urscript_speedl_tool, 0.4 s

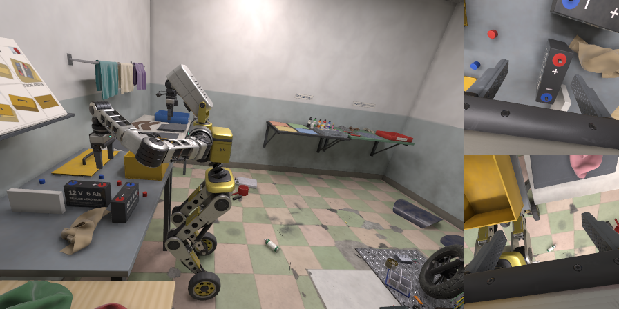R -380 319 1438, 0 100 0, -13 0 99, 110. L -470 394 802, 0 100 0, 11 0 -99, 92. Base. Camera 1400, 5 35 94, 99 -13 0

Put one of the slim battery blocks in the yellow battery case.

speedl(in_tool([0.000, 0.000, 0.000, 0.00, 0.00, 0.00]), a=5) # right
rq_move(0) # right
speedl(in_tool([-0.062, 0.093, 0.025, 0.01, 0.00, 0.02]), a=5) # left
rq_move(42) # left
set_base([0.000, 0.000, 0.000])
